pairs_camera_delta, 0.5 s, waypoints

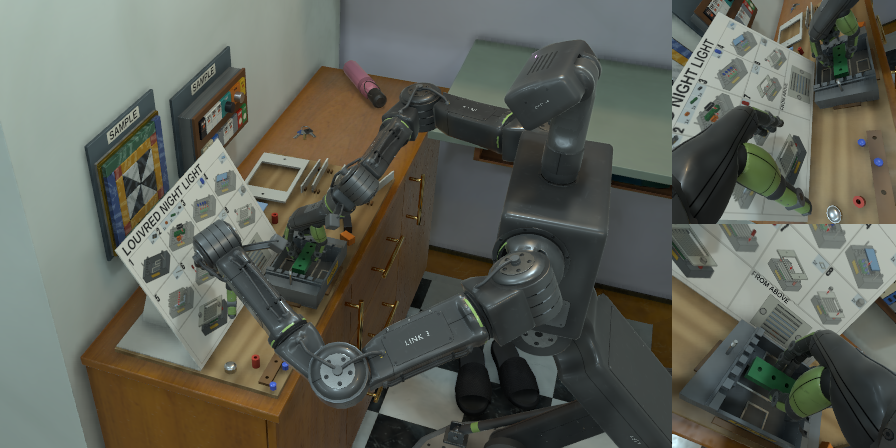R -65 64 1749, -3 80 60, -94 -22 24, 23, tips 15 27 124, 24 65 125, 7 66 125, -10 42 56, -22 42 51. L -200 125 1542, -1 80 60, 18 59 -78, 96, tips 15 12 123, 21 -106 124, 4 -106 125, -13 -107 122, -28 -104 102. Base. Camera 1181, 2 -80 -61

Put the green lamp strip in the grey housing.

R: position x=-1 y=+21 z=+16 rotation rx=+0.0 ry=+0.1 rz=+0.2 grip=-15 thumb thumb_x=+2 thumb_y=+20 thumb_z=-6 index index_x=-1 index_y=-10 index_z=-3 middle middle_x=-1 middle_y=-11 middle_z=-4 ring ring_x=+0 ring_y=-1 ring_z=+1 little little_x=+1 little_y=+0 little_z=+0 | L: position x=+0 y=-1 z=+0 rotation rx=-0.1 ry=+0.0 rz=+0.0 thumb thumb_x=+0 thumb_y=+0 thumb_z=+0 | base forward=+0 left=+0 turn_left=+0.0
